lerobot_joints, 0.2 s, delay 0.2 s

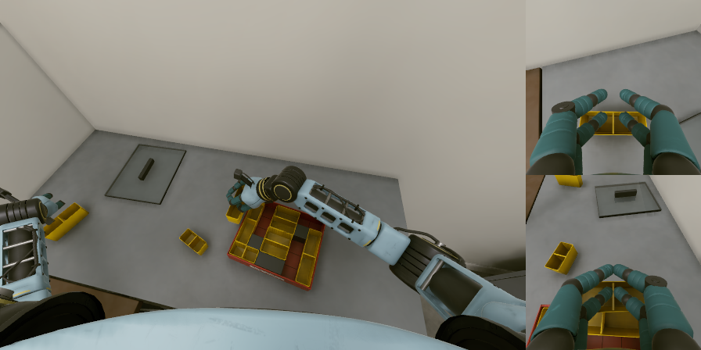R joints 30 19 -61 97 48 -52 71, 427 107 135, 19 68 -71, 96 -26 1, 0, tips 19 -6 130, 19 7 131, -19 7 131, -19 -8 131. L joints -10 28 38 83 5 -51 124, 365 711 103, 34 63 -70, 88 -47 1, 15, tips 19 16 131, 19 -16 131, -19 -16 131, -19 16 131. Torso joints 878. Base. Head 3 56. Camera 124 6 707, 56 3 -83, 5 -100 0
{"right_j1.pos": 30.3, "right_j2.pos": 18.6, "right_j3.pos": -60.9, "right_j4.pos": 97.1, "right_j5.pos": 48.0, "right_j6.pos": -52.4, "right_j7.pos": 71.3, "right_grip.pos": 0, "right_thumb_x.pos": 18.6, "right_thumb_y.pos": -6.3, "right_thumb_z.pos": 130.3, "right_index_x.pos": 18.6, "right_index_y.pos": 6.9, "right_index_z.pos": 130.5, "right_middle_x.pos": -18.6, "right_middle_y.pos": 7.5, "right_middle_z.pos": 131.5, "right_ring_x.pos": -18.6, "right_ring_y.pos": -8.0, "right_ring_z.pos": 131.4, "left_j1.pos": -10.4, "left_j2.pos": 27.8, "left_j3.pos": 37.7, "left_j4.pos": 83.3, "left_j5.pos": 5.2, "left_j6.pos": -51.3, "left_j7.pos": 123.6, "left_grip.pos": 14, "left_thumb_x.pos": 18.6, "left_thumb_y.pos": 15.9, "left_thumb_z.pos": 131.2, "left_index_x.pos": 18.6, "left_index_y.pos": -15.7, "left_index_z.pos": 131.2, "left_middle_x.pos": -18.6, "left_middle_y.pos": -16.4, "left_middle_z.pos": 130.9, "left_ring_x.pos": -18.6, "left_ring_y.pos": 16.3, "left_ring_z.pos": 131.3, "t1.pos": 878.4, "forward.pos": 0.0, "left.pos": 0.0, "turn_left.pos": 0.0, "pan.pos": 3.0, "tilt.pos": 55.6}

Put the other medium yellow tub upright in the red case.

{"right_j1.pos": 23.0, "right_j2.pos": 33.5, "right_j3.pos": -57.6, "right_j4.pos": 109.5, "right_j5.pos": 50.1, "right_j6.pos": -50.2, "right_j7.pos": 71.3, "right_grip.pos": 0, "right_thumb_x.pos": 18.6, "right_thumb_y.pos": -4.5, "right_thumb_z.pos": 129.6, "right_index_x.pos": 18.6, "right_index_y.pos": 4.4, "right_index_z.pos": 129.3, "right_middle_x.pos": -18.6, "right_middle_y.pos": 2.0, "right_middle_z.pos": 128.5, "right_ring_x.pos": -18.6, "right_ring_y.pos": -2.3, "right_ring_z.pos": 128.4, "left_j1.pos": -10.2, "left_j2.pos": 27.9, "left_j3.pos": 37.6, "left_j4.pos": 83.0, "left_j5.pos": 5.2, "left_j6.pos": -51.2, "left_j7.pos": 123.6, "left_grip.pos": 14, "left_thumb_x.pos": 18.6, "left_thumb_y.pos": 15.7, "left_thumb_z.pos": 131.5, "left_index_x.pos": 18.6, "left_index_y.pos": -16.0, "left_index_z.pos": 131.2, "left_middle_x.pos": -18.6, "left_middle_y.pos": -16.8, "left_middle_z.pos": 130.9, "left_ring_x.pos": -18.6, "left_ring_y.pos": 15.5, "left_ring_z.pos": 131.3, "t1.pos": 878.4, "forward.pos": -0.1, "left.pos": 0.0, "turn_left.pos": 0.0, "pan.pos": 2.9, "tilt.pos": 55.5}
